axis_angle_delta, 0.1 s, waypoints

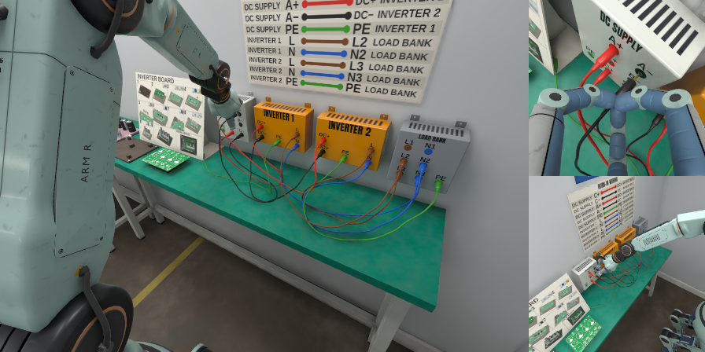R 586 267 202, 59 36 -72, 33 -92 -20, 0, tips 0 -9 134, 5 3 131, -8 6 134. Camera -2 -275 519, 66 47 -58, 55 -84 -6

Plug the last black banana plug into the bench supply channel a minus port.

position: 0.4 -0.1 -0.6; rotation: 0.29 0.68 -0.68 0.4; gripper: 0.0; thumb: 0.0 1.1 -0.8; index: -1.0 -0.6 -0.8; middle: 1.5 -1.0 -1.3
